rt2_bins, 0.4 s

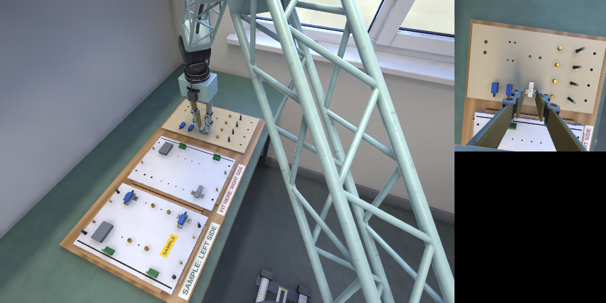R 658 599 79, 0 1 -100, -1 -100 -1, 32. Camera 50 238 750, 59 24 -78, 38 -93 0

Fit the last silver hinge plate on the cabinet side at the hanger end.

0 128 128 115 128 128 129 209
